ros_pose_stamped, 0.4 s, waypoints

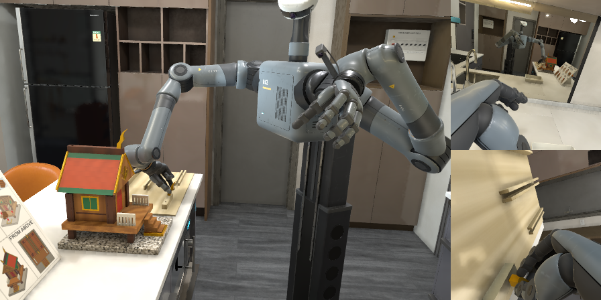R 437 -235 969, -55 22 -81, -38 -92 0, 5, tips 17 35 123, 24 57 125, 6 56 124, -13 41 61. L 331 492 1362, 75 -3 -66, -15 -98 -13, 96, tips 17 13 122, 29 -106 123, 6 -107 125, -18 -107 121. Base. Camera 734 1045 1493, -37 -89 -27, -93 37 3
right_pose: {position: {x: 0.4368, y: -0.2352, z: 0.9688}, orientation: {x: -0.933, y: 0.185, z: 0.304, w: 0.060}}
right_gripper: {position: 0.0051}
right_thumb: {thumb_x: 0.0168, thumb_y: 0.0350, thumb_z: 0.1230}
right_index: {index_x: 0.0244, index_y: 0.0572, index_z: 0.1249}
right_middle: {middle_x: 0.0056, middle_y: 0.0561, middle_z: 0.1242}
right_ring: {ring_x: -0.0133, ring_y: 0.0405, ring_z: 0.0608}
left_pose: {position: {x: 0.3307, y: 0.4919, z: 1.3621}, orientation: {x: -0.905, y: 0.095, z: -0.413, w: 0.027}}
left_gripper: {position: 0.0960}
left_thumb: {thumb_x: 0.0168, thumb_y: 0.0126, thumb_z: 0.1220}
left_index: {index_x: 0.0291, index_y: -0.1059, index_z: 0.1235}
left_middle: {middle_x: 0.0056, middle_y: -0.1069, middle_z: 0.1246}
left_ring: {ring_x: -0.0180, ring_y: -0.1070, ring_z: 0.1210}
base: {forward: 0.0000, left: 0.0000, turn_left: 0.000}

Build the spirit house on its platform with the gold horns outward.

right_pose: {position: {x: 0.4375, y: -0.2347, z: 1.0201}, orientation: {x: -0.934, y: 0.182, z: 0.302, w: 0.059}}
right_gripper: {position: 0.0000}
right_thumb: {thumb_x: 0.0220, thumb_y: 0.0690, thumb_z: 0.1062}
right_index: {index_x: 0.0224, index_y: 0.0380, index_z: 0.1166}
right_middle: {middle_x: 0.0056, middle_y: 0.0417, middle_z: 0.1158}
right_ring: {ring_x: -0.0133, ring_y: 0.0415, ring_z: 0.0574}
left_pose: {position: {x: 0.3302, y: 0.4920, z: 1.3622}, orientation: {x: -0.905, y: 0.094, z: -0.414, w: 0.027}}
